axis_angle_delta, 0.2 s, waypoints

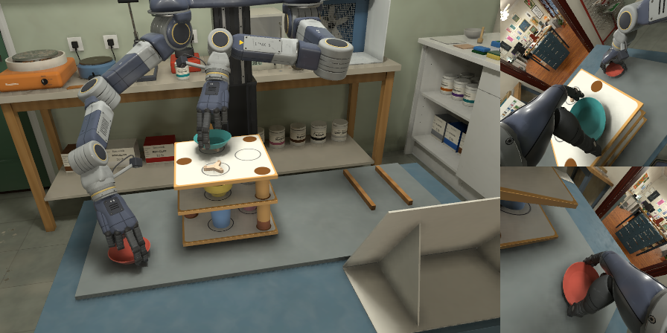R 593 -362 33, 0 0 -100, 87 50 0, 90, tips 15 -4 125, 24 102 125, 6 101 125, -9 40 63, -21 39 56. L 426 -139 234, 0 0 -100, -94 34 0, 96, tips 15 12 123, 23 -105 125, 6 -106 125, -10 -42 58, -22 -40 52. Base. Camera 1367 -183 649, -87 14 -48, 17 98 -3

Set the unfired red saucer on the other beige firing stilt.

right position: 0.0 0.0 0.0; rotation: -0.03 0.86 -0.52 0.6; gripper: 7.6; thumb: 0.0 1.2 0.1; index: -0.1 -0.8 0.2; middle: 0.0 -0.7 0.0; ring: 0.0 0.0 -0.1; little: 0.0 0.1 -0.1
left position: 0.2 1.0 1.3; rotation: 0.18 0.98 0.09 0.1; gripper: 9.6; thumb: 0.0 -0.1 0.0; index: 0.1 -0.1 0.0; middle: 0.0 0.0 0.0; ring: 0.0 0.2 0.6; little: 0.1 0.1 0.6
base: 0.0 0.0 0.0
